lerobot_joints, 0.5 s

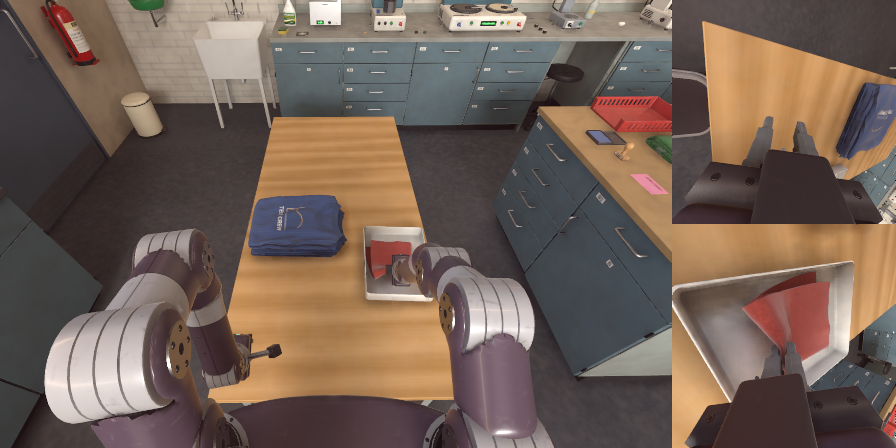R joints 1 63 52 38 0 -8 -90, 611 -202 872, 57 -1 -82, 82 -3 57, 9. L joints 10 23 75 101 0 -48 81, 319 235 934, 47 8 -88, 88 0 47, 31. Torso joints 886. Base. Head 0 48. Camera 22 0 1761, 67 0 -74, 0 -100 0
{"right_j1.pos": 1.4, "right_j2.pos": 62.8, "right_j3.pos": 52.3, "right_j4.pos": 38.4, "right_j5.pos": -0.1, "right_j6.pos": -8.3, "right_j7.pos": -89.5, "right_grip.pos": 10, "left_j1.pos": 10.1, "left_j2.pos": 23.2, "left_j3.pos": 75.4, "left_j4.pos": 101.3, "left_j5.pos": 0.1, "left_j6.pos": -48.4, "left_j7.pos": 80.8, "left_grip.pos": 33, "t1.pos": 886.4, "forward.pos": 0.0, "left.pos": 0.0, "turn_left.pos": 0.0, "pan.pos": 0.0, "tilt.pos": 48.0}

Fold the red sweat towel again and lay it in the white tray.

{"right_j1.pos": 1.7, "right_j2.pos": 66.0, "right_j3.pos": 52.1, "right_j4.pos": 37.7, "right_j5.pos": -1.0, "right_j6.pos": -8.1, "right_j7.pos": -88.9, "right_grip.pos": 6, "left_j1.pos": 10.1, "left_j2.pos": 23.2, "left_j3.pos": 75.4, "left_j4.pos": 101.3, "left_j5.pos": 0.1, "left_j6.pos": -48.4, "left_j7.pos": 80.8, "left_grip.pos": 33, "t1.pos": 886.4, "forward.pos": 0.0, "left.pos": -0.1, "turn_left.pos": 0.0, "pan.pos": 0.0, "tilt.pos": 48.0}
